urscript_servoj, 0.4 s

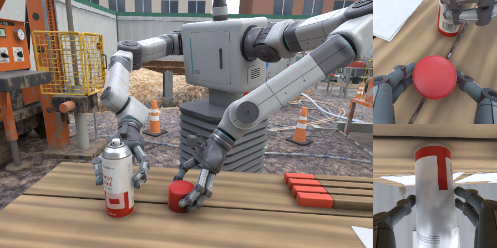R joints 91 -8 -107 50 -130 10 137, 687 293 81, 57 71 -42, -78 63 0, 64, tips 0 -40 145, 12 42 147, -12 40 147. L joints -41 109 19 109 -114 18 -56, 564 369 31, 62 -19 -76, -30 -96 0, 63, tips 0 40 145, 12 -39 147, -12 -41 146. Torso joints 223. Camera 899 763 371, -63 -72 -30, -76 65 2
servoj([1.5821, -0.1469, -1.8631, 0.8758, -2.2698, 0.1819, 2.3842]) # right
rq_move(126) # right
set_thumb([0.000, -0.040, 0.145]) # right
set_index([0.012, 0.042, 0.147]) # right
set_middle([-0.012, 0.040, 0.147]) # right
servoj([-0.7110, 1.8969, 0.3376, 1.8979, -1.9932, 0.3217, -0.9770]) # left
rq_move(128) # left
set_thumb([0.000, 0.040, 0.145]) # left
set_index([0.012, -0.039, 0.147]) # left
set_middle([-0.012, -0.041, 0.146]) # left
set_torso([0.223])

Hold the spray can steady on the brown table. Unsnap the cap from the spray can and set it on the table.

servoj([1.5527, -0.0109, -1.7463, 1.0975, -2.4546, 0.2989, 2.4598]) # right
rq_move(53) # right
set_thumb([0.000, -0.059, 0.145]) # right
set_index([0.012, 0.059, 0.147]) # right
set_middle([-0.012, 0.058, 0.147]) # right
servoj([-0.4941, 1.6788, 0.2374, 1.9763, -1.9221, 0.4788, -1.2002]) # left
rq_move(56) # left
set_thumb([0.000, 0.060, 0.145]) # left
set_index([0.012, -0.058, 0.147]) # left
set_middle([-0.012, -0.059, 0.146]) # left
set_torso([0.226])
